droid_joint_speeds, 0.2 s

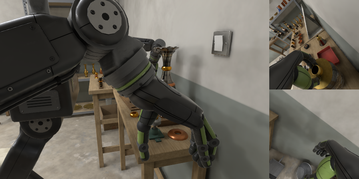R joints 104 115 -81 140 -98 78 -146, 288 -414 244, 0 0 -100, 99 -17 0, 69, tips 15 5 125, 21 89 126, 4 89 125, -12 90 122, -27 89 109. L joints 102 43 -106 83 72 -109 130, 529 364 186, 0 0 -100, 9 -100 0, 28, tips 15 -28 124, 24 -71 125, 6 -72 125, -10 -41 62, -22 -40 56. Torso joints 449. Base. Camera 178 -633 429, 22 93 -30, 97 -23 -2

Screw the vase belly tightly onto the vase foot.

[0.00, -0.01, 0.00, 0.00, 0.00, 0.01, 0.01, 0.28, 0.000, 0.000, 0.000, 0.000, 0.000, 0.000, 0.000, 0.000, 0.000, 0.000, 0.000, 0.000, 0.000, 0.000, 0.000, -0.04, -0.02, -0.01, -0.18, -0.06, 0.09, -0.13, 0.70, 0.000, 0.000, 0.000, 0.000, 0.000, 0.000, 0.000, 0.000, 0.000, 0.000, 0.000, 0.000, 0.000, 0.000, 0.000, 0.000, 0.000, 0.000, 0.00]
